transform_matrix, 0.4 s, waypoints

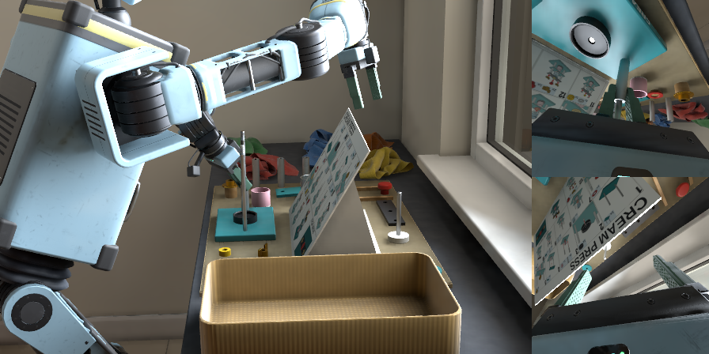R 659 -128 318, 13 -22 -97, 86 52 0, 110. L 440 80 102, 58 0 -81, 0 100 0, 18. Base. Camera -455 -1525 654, 49 82 -28, 85 -52 -3
right matrix: -0.500 0.856 0.135 0.659 0.828 0.518 -0.217 -0.128 -0.255 0.003 -0.967 0.318; gripper: 0.110
left matrix: -0.812 0.001 0.584 0.440 0.001 1.000 -0.001 0.080 -0.584 0.000 -0.812 0.102; gripper: 0.018
base: 0.000 0.000 0.000

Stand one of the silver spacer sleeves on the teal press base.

right matrix: -0.490 0.862 0.128 0.659 0.833 0.506 -0.221 -0.127 -0.256 -0.001 -0.967 0.317
left matrix: -0.812 0.003 0.584 0.440 -0.002 1.000 -0.007 0.080 -0.584 -0.007 -0.812 0.102; gripper: 0.031
